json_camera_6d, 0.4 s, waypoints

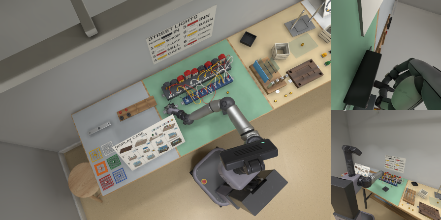R 29 -33 1721, -19 -64 74, -98 7 -19, 1, tips 12 28 90, 16 46 92, 5 38 52, -9 37 47. Base. Camera 1687, -9 -27 -96
{"arm": {"position": [0.029, -0.033, 1.721], "rotation": [-0.069, 0.764, 0.642, -0.980, 0.068, -0.186], "gripper": 0.001, "thumb": [0.012, 0.028, 0.090], "index": [0.016, 0.046, 0.092], "middle": [0.005, 0.038, 0.052], "ring": [-0.009, 0.037, 0.047]}, "base": [0.000, 0.000, 0.000]}

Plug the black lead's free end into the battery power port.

{"arm": {"position": [0.029, -0.032, 1.718], "rotation": [-0.071, 0.767, 0.638, -0.980, 0.065, -0.187], "gripper": 0.009, "thumb": [0.011, 0.021, 0.090], "index": [0.015, 0.054, 0.091], "middle": [0.005, 0.038, 0.054], "ring": [-0.009, 0.036, 0.047]}, "base": [0.000, 0.000, 0.000]}
